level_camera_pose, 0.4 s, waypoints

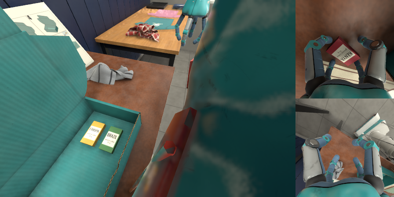R 159 165 435, -1 100 0, -52 0 -86, 78, tips 0 -49 123, 33 0 123, 0 43 123, -30 0 123. L -421 336 -42, 0 100 -1, 61 0 79, 82, tips 0 48 123, 47 0 123, 0 -47 123, -47 0 123. Base. Head -58 52. Camera 349, 0 79 61, 100 0 0
R540541359499600500448500414078t500500500i500500500m500500500r500500500 L395584239500600499561500579082t500500500i500500500m500500500r500500500 B500500500 E500500

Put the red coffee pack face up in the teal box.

Rt500499501r500500499 L395584239500600499561500579071t500495500i492500500m500507500r508500500 E501500
